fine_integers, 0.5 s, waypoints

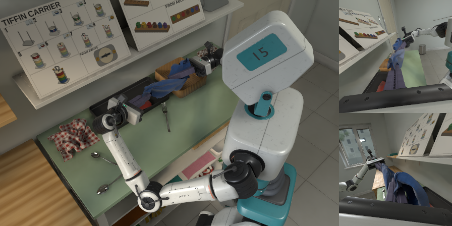R 463 -122 1098, 61 79 -10, 73 -61 -32, 3. L 500 30 1103, -9 -95 -30, -99 12 -10, 2. Base. Camera 51 764 1942, 29 -61 -74, -90 -43 0
46267,-12205,109805,-18064,-5463,-13920,287,50045,3027,110316,12808,-15624,10552,182,0,0,0

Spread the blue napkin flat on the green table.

45623,-12700,107457,-18083,-4899,-13309,0,50645,4885,114297,12800,-15611,10564,291,-3,5,0
